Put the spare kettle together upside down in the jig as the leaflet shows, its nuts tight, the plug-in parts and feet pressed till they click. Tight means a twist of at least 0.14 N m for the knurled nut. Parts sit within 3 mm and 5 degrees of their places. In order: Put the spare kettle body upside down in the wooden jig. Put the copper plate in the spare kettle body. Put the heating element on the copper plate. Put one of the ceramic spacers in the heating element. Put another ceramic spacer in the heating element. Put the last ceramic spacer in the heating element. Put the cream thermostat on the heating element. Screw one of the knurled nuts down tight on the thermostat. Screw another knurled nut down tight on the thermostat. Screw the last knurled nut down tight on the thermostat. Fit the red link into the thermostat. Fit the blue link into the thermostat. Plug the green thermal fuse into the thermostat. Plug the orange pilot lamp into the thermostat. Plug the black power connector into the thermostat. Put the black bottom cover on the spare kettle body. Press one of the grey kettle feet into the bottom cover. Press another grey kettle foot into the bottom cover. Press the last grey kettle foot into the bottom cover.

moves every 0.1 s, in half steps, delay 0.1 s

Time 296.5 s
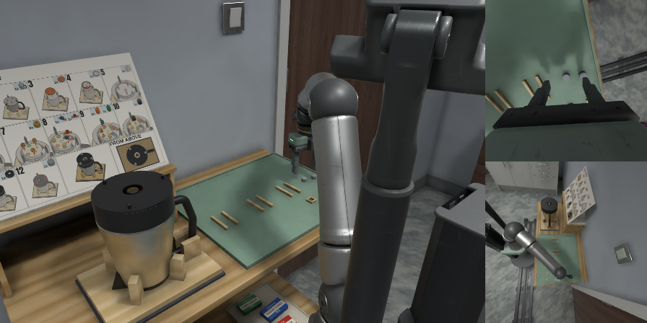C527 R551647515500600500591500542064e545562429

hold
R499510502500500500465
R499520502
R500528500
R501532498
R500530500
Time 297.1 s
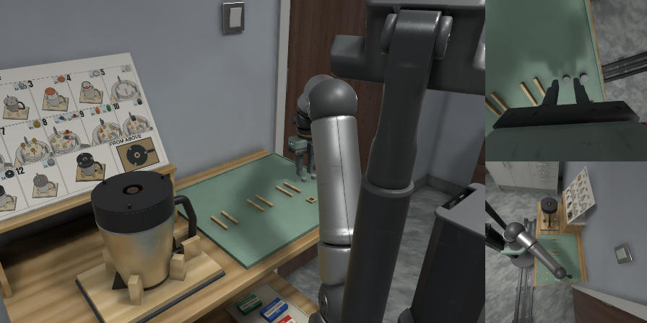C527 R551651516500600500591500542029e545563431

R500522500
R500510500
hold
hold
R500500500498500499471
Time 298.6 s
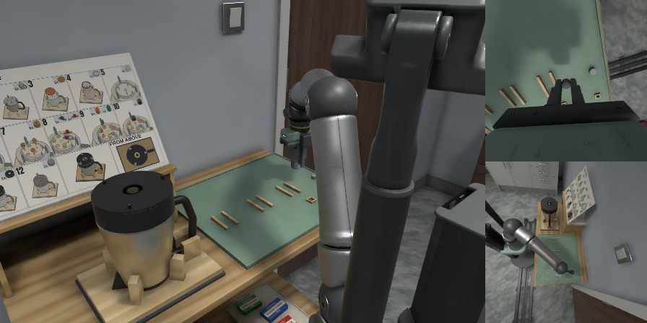C527 R539639510500600500591500542017e542559422

R393456450
R394458448
R393458450
R394456448
R397456445
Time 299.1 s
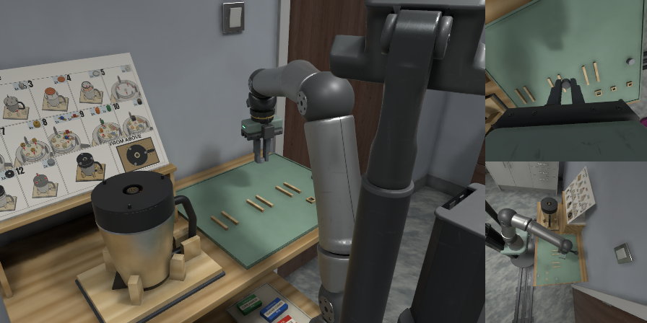C527 R506625494501600500591500542017e537554411

R399456442
R402456439
R403456435
R406456429
R411458426
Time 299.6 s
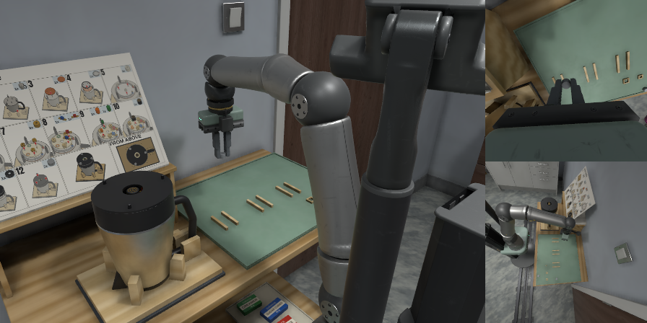C527 R482614478501600500591500542017e533553404

R415456421
R418456418
R421458414
R424458410
R427458407
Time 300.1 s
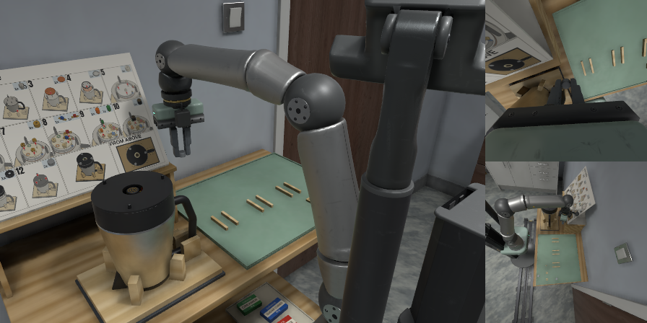C527 R459602454500600500591500542017e529552398

R429460404
R431458406
R431458406
R429458404
R434472411
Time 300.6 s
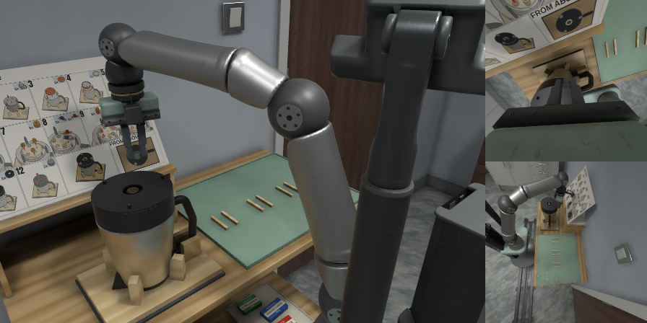C527 R439590428500600500591500542017e520554395

R443494422
R461512445
R483526474
R497526495
hold
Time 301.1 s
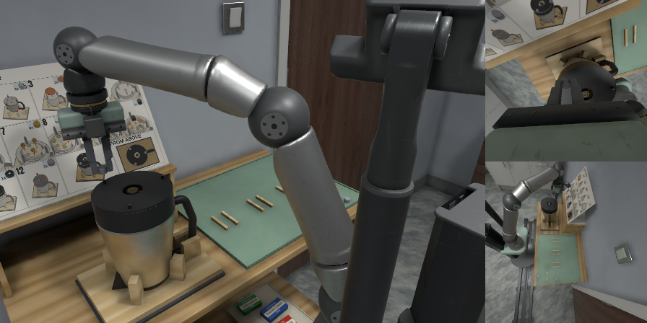C527 R431593415500600500591500542017e515556393

hold
hold
R501504496502502501500
R502506491
R504506493
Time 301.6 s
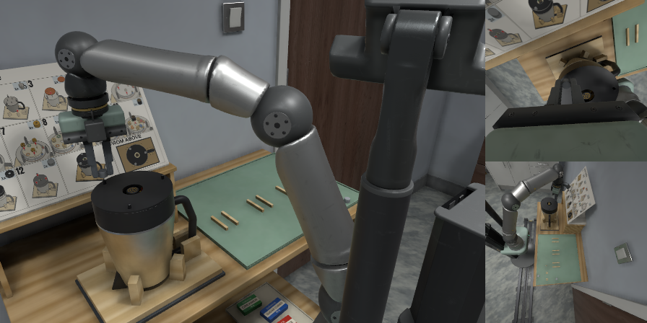C527 R431594414500600500591500541017e517555393

R500508497
R500508500
R500508500
R500506500
R499508502
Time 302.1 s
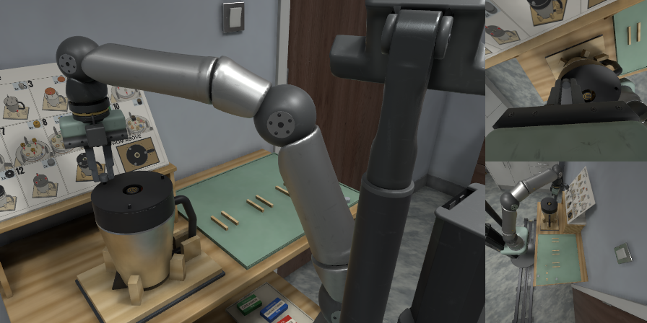C527 R431596414500600500591500541017e517555392

hold
hold
hold
R500506500
R500514500
R500516500
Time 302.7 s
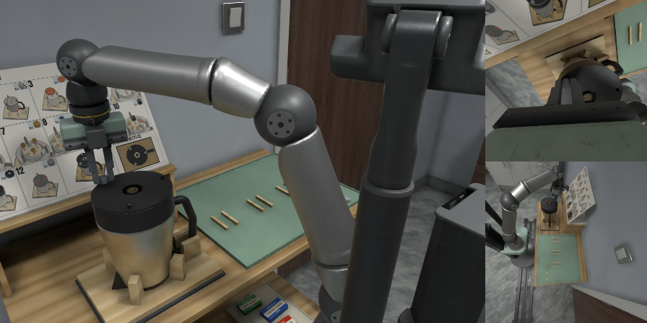C527 R431597414500600500591500541017e518555392

R500520500
R500520500
hold
R499512502
R499506502
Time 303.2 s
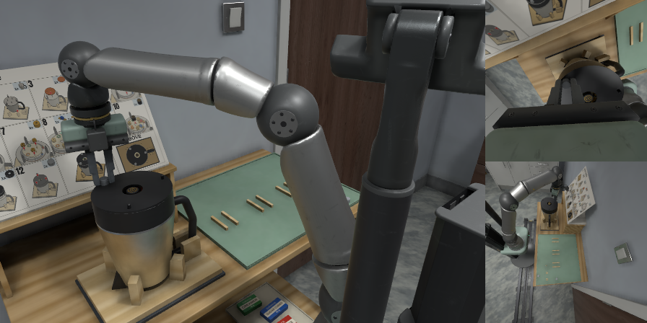C527 R431597414499600500591501541017e518555392

R500500500
R500496500
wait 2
R500494500500500500512
hold
R500496500
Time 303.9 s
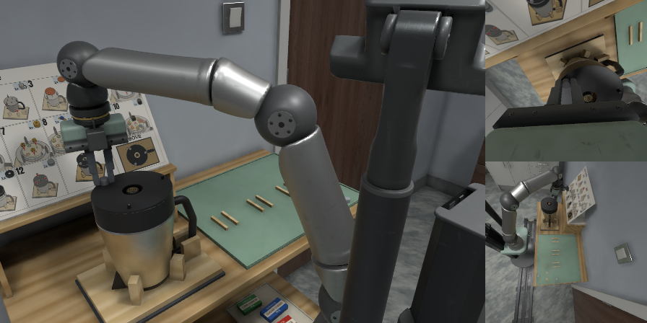C527 R431597414500600500591500541029e517555392

hold
R500500500
R500488500
R502472501
R515458516
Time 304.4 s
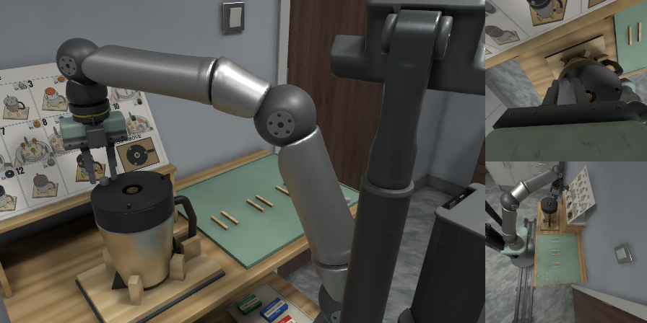C527 R431594414500600500591500541029e517555393

R535450536500498500500
R558476558500496500500
R575516575500494500500
R584538586500494500500
R586540587500494500500
